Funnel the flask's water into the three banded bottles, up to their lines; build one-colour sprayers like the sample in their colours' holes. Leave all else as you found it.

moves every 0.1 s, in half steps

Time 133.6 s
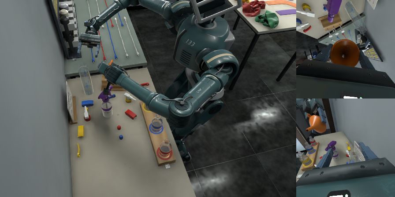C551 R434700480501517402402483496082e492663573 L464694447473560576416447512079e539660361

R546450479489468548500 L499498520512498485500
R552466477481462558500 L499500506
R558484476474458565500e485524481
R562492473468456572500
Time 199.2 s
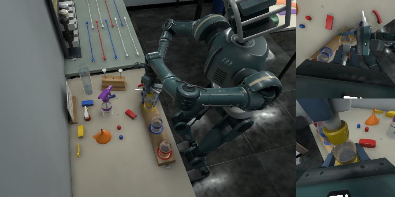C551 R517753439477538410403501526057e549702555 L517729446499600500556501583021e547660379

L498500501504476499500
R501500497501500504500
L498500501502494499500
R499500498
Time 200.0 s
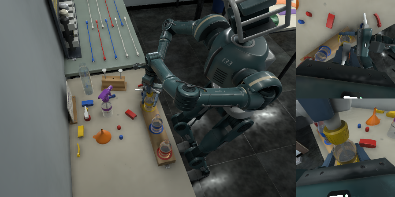C551 R517753439478538410403502525057e548702555 L517729446498600500550501586020e547660379

hold
hold
hold
hold
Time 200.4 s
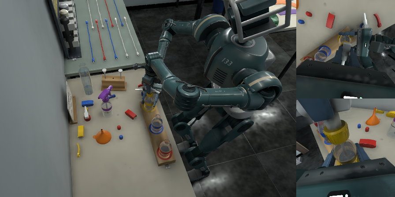C551 R517753439478537410403502525057e548702555 L517729446498600500550501586020e547660379

hold
hold
hold
hold
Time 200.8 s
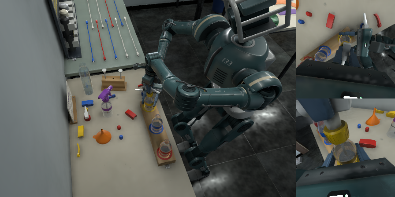C551 R517753439477537410403501525057e548702555 L517729446498600500550501586020e547660379

hold
hold
hold
hold
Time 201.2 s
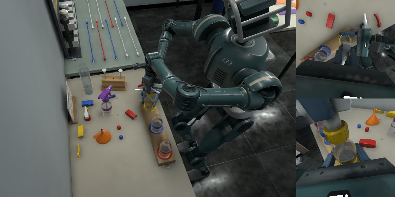C551 R517753439477537410403501525057e548702555 L517729446498600500550501587020e547660379

hold
hold
hold
hold
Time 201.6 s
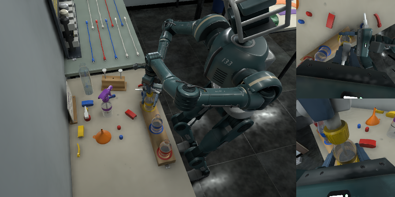C551 R517753439477537410403501525057e549702555 L517729446498600500550501587020e547660379

hold
hold
hold
hold
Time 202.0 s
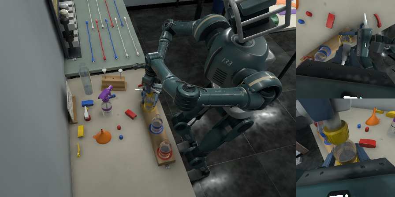C551 R517753439477537410403501525057e549702555 L517729446498600500550501587020e547660379

hold
hold
hold
hold
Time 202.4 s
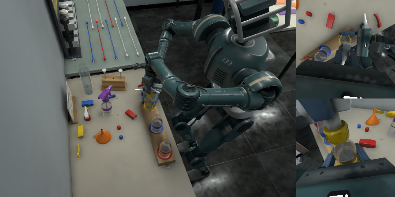C551 R517753439477537410403501525057e549702555 L517729446498600500550501587020e547660379

hold
hold
hold
hold
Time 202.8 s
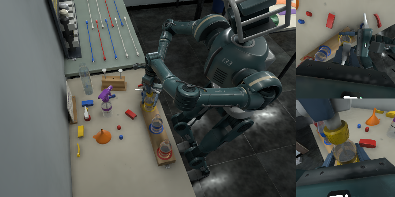C551 R517753439477537410403501525057e549702555 L517729446498600500550501587020e547660379

hold
hold
hold
hold
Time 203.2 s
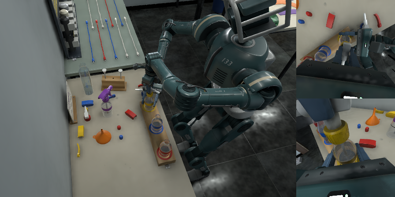C551 R517753439477537410403501525057e549702555 L517729446498600500550501587020e547660379

hold
hold
hold
hold
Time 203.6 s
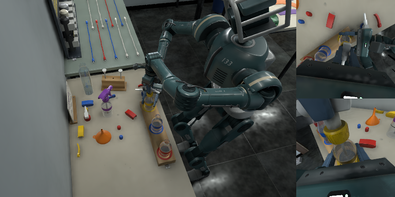C551 R517753439477537410403501525057e549702555 L517729446498600500550501587020e547660379

hold
hold
hold
hold
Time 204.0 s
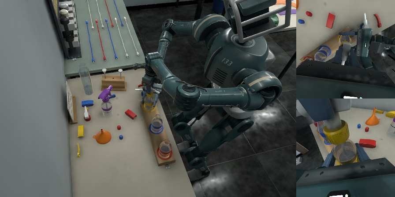C551 R517753439477537410403501525057e549702555 L517729446498600500550501587020e547660379

hold
hold
hold
L498500501
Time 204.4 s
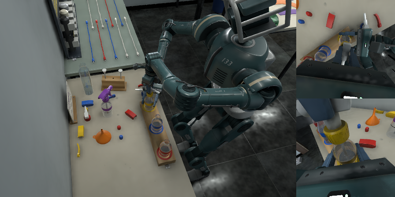C551 R517753439477537410403501525057e549702555 L517729446498600500550501587020e547660379

hold
hold
hold
hold
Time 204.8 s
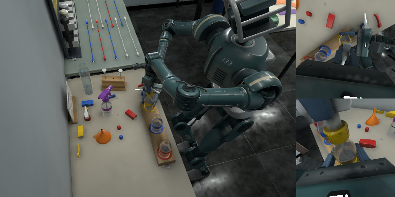C551 R517753439477537410403501525057e549702555 L517729446498600500550501587020e547660379

hold
hold
hold
hold
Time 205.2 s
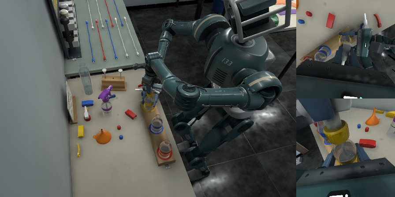C551 R517753439477537410403501525057e549702555 L517729446498600500550501587020e547660379

hold
hold
hold
hold
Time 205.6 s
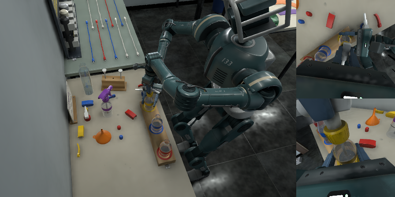C551 R517753439477537410403501525057e549702555 L517729446498600500550501587020e547660379

hold
hold
hold
hold
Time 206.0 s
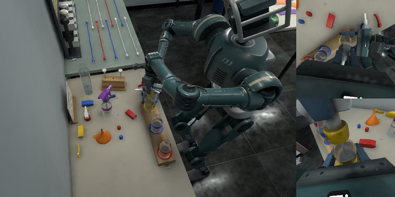C551 R517753439477537410403501525057e549702555 L517729446498600500550501587020e547660379

hold
hold
hold
hold
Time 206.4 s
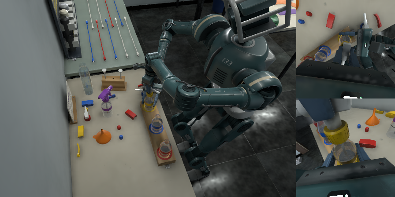C551 R517753439477537410403501525057e549702555 L517729446498600500550501587020e547660379

R502500499501500502515 L498502501502498499522
hold
hold
hold
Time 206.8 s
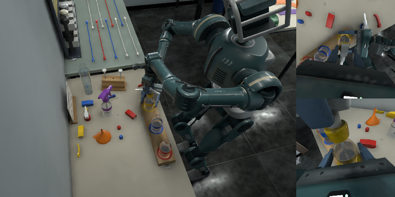C551 R517753439477538410403500525072e548702555 L517729446499600501550500587042e547660379

R498500501
R501498509 L499488498
R504492521 L499472498
R512482543 L498452497500494500500
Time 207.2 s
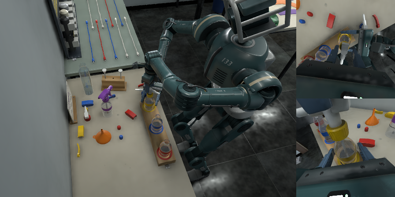C551 R518752442477538410403500525072e550701556 L517725446499600501549500587042e547659378

R515472562499498498500 L496440493500486500500
R513450559 L479452480499458503500e508466490
R505424540 L466482463501428504500e508476483
R499422517 L462500461503422505500
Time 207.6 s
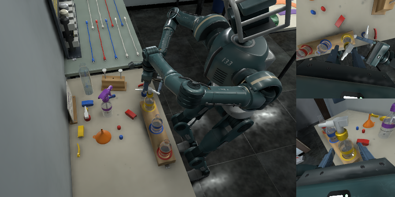C551 R520740453478538410403501524072e555689566 L512718440496600500513500599042e549653376

R498434504 L468506466502436503500
R500442500 L475506473502446503500
R500444500 L475508473502448503500
R499444498 L474508472503446505500
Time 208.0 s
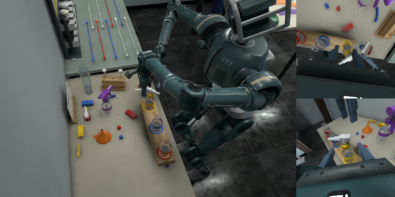C551 R520728453478538410403501524072e554677568 L506719434494600500472498596042e549653373

R501444497 L472510468503440505500
R502446499 L469510465503434505500
R502458499 L468512459506424506500
R500478500 L462516451510410508500
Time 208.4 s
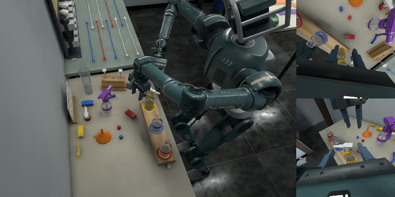C551 R521718453478538410403501524072e554668568 L499721426490599499428493569042e550653370

L458520444511398509500e506500479
L457522440513392508500e507500478
L461522437513392508500
L464526435516392509500
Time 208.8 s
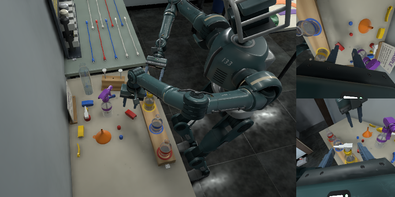C551 R520718453478538410403501524072e554667568 L492725415485599498401485506042e551654365

L465528437518392509500
L467530436519392511500
L468532437521394510500
L469532436521394510500
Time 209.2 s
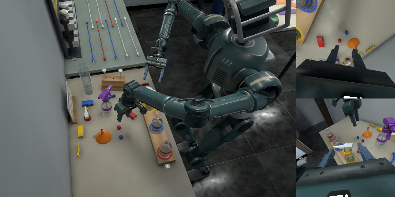C551 R520718453478538410403501524072e554667568 L484733399479598497436484425042e553658359

L474536436524394511500e506516479
L477538436524394511500e508514480
L478538438527394511500e508518480
L478538438528394510500
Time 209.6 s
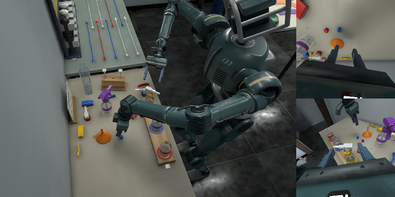C551 R520718453478538410403501524072e554667568 L479741386474597497509499400042e555662355

L479540437529396512500
L482540437529396512500
L484542441532396512500
L486542442535396513500
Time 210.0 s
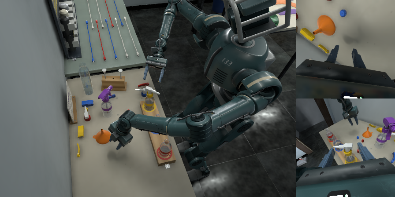C551 R520718453478538410403501524072e554667568 L475750372468595496575522438042e556668351

L488542443535400513500
L488542443534404511500
L489536452530416509500
L492524467522440507500e502514499
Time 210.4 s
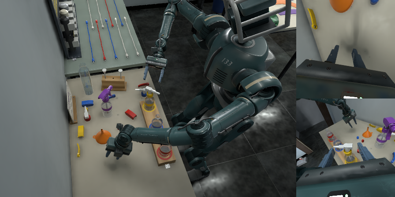C551 R520718453478538410403501524072e554667568 L473758361464593495593536502042e558675348

L495512482513466506500e500504500
L498506494507486503500
hold
L500500500
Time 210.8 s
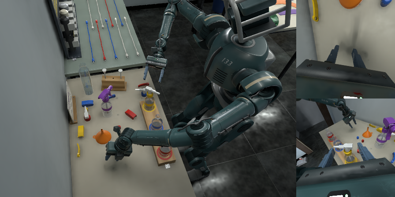C551 R520718453478538410403501524072e554667568 L472760360463593495592538514042e558675348

R500500500
hold
hold
hold
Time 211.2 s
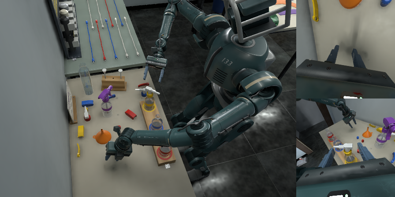C551 R520718453478538410403501524072e554667568 L472759359463593495592538513042e558675348

L498498501
hold
hold
hold
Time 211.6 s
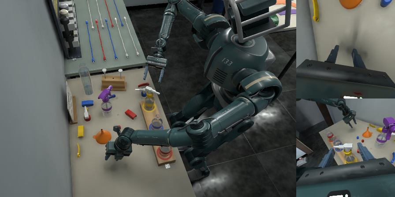C551 R520718453478538410403501524072e554667568 L472759360463593495592538513042e558675348

hold
B503498500
B511492500
L500502500 B522484500
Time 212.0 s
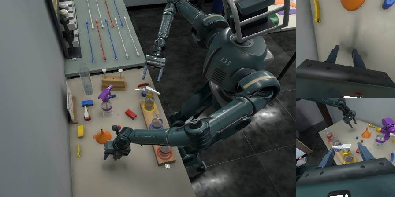C551 R518718454478538410403501524072e552667569 L469759361462593496592538513042e556675349

B533477501
B541472501
B545469501
B545468500
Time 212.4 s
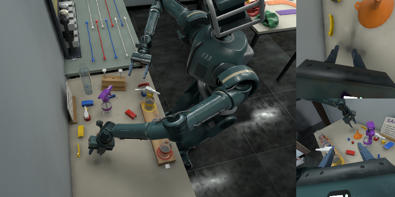C551 R497718461479538410403501524072e533667575 L449759367463593495592538513042e538675355

B542470500
B536475500
B527481501
L502498499500500500500 B516489501
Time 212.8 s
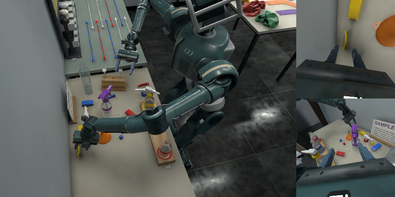C551 R481718467479538410403501523072e515667582 L433759373463593495592537513042e520675362

hold
hold
hold
hold
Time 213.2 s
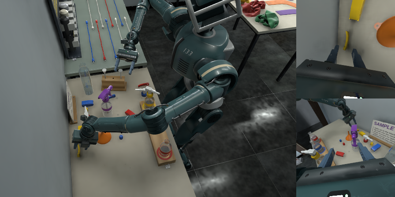C551 R480718467479538410403501523072e513667582 L433759373463593495592537514042e518675363

hold
hold
hold
hold
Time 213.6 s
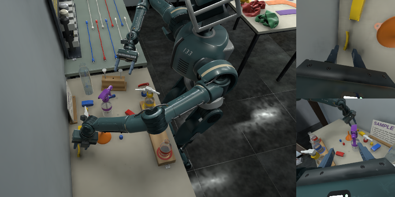C551 R480718467479538410403501523072e513667582 L432759373463593495592537513042e518675363

hold
hold
hold
hold
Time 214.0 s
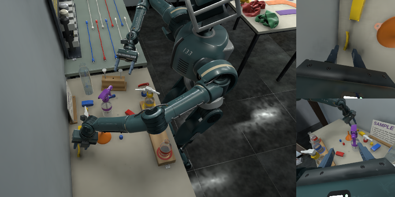C551 R480718467479538410403501523072e513667582 L432759373463593495592537514042e518675363

hold
hold
hold
L499500506500502500476
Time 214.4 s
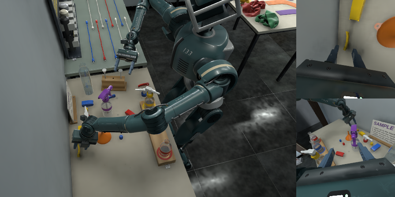C551 R480718467479538410403501523072e513667582 L432759373463593495592537513042e518675363

L497502509
L496502508
hold
hold
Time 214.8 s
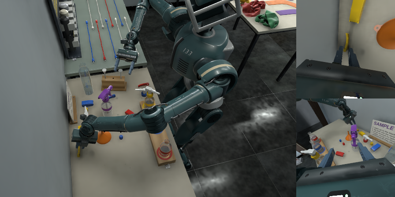C551 R480718467479538410403501523072e513667582 L432759375463593496592537513018e518676363

hold
hold
hold
hold
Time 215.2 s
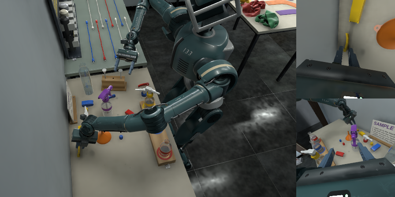C551 R480718467479538410403501523072e513667582 L432759375463593496592537513018e518676363

L502500499
hold
L502500499
hold
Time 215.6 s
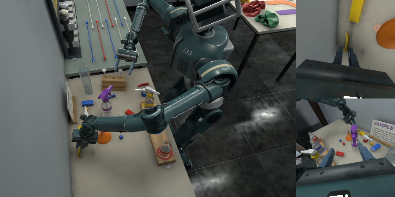C551 R480718467479538410403501523072e513667582 L432759375463593496592537513018e518676363

hold
hold
hold
hold
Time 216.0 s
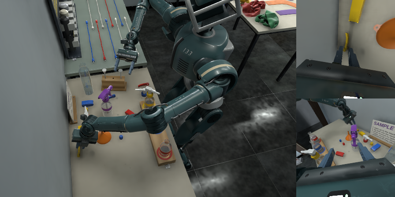C551 R480718467479538410403501523072e513667582 L432759375463593496592537513018e518676363

hold
L496516501498502501500
L493534500
L488544501500502500500
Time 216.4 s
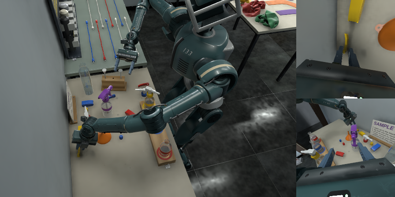C551 R480718467479538410403501523072e513667582 L431763375463593495592538512018e517678365

L484542498
L487534499
L493522500
L497510499
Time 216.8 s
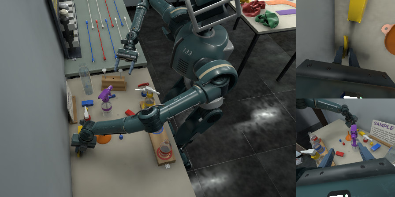C551 R480718467479538410403501523072e513667582 L429770374463593496592538511018e516685370

hold
hold
hold
hold
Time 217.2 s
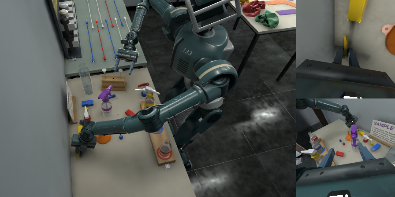C551 R480718467479538410403501523072e513667582 L429770374463593496592538511018e516686371

L500500500500500500482
hold
hold
hold
